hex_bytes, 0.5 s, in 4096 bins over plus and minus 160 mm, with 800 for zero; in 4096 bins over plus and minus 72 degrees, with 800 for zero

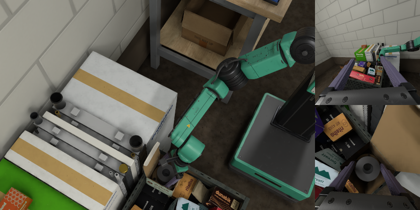R 37 1290 311, -39 91 -16, -29 5 96, 79. L 551 865 153, -99 11 10, 11 11 99, 80. Camera 1878, 1 91 42, 100 -1 0

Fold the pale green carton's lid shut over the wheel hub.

9DA83D3B786F7F66D94B0800800800800800800000
